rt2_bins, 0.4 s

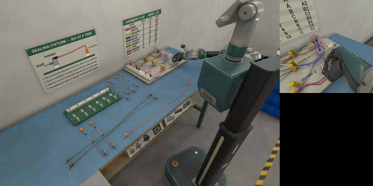R 667 -154 857, 42 57 -71, 82 -57 3, 0, tips 19 36 106, 19 56 108, 7 45 62, -10 43 56, -22 42 51. Base. Camera -376 672 1608, 68 -34 -65, -45 -89 -1

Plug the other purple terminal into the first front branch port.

0 128 128 127 129 126 128 254 129 132 125 129 125 124 128 128 128 128 128 128 128 128 128 128 128 128
